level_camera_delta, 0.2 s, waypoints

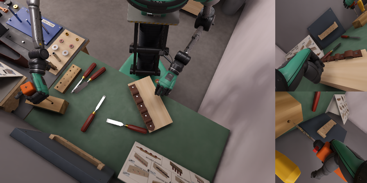R -443 690 174, -60 13 -79, 79 22 -57, 22, tips 17 -9 123, 14 29 90, 5 26 82, -8 24 80, -18 28 83. L 131 814 276, -28 87 -41, 49 50 71, 0, tips 21 -44 81, 18 -48 124, 6 -44 74, -10 -40 66, -22 -39 60. Base. Camera 1732, 3 94 33, 100 -4 0

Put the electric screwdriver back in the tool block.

R495505501500501500485t498509502i495494487m501499492r500499490l504497494 L501500499500501500500t500499500i499500500r500500500l500500500 B499500500
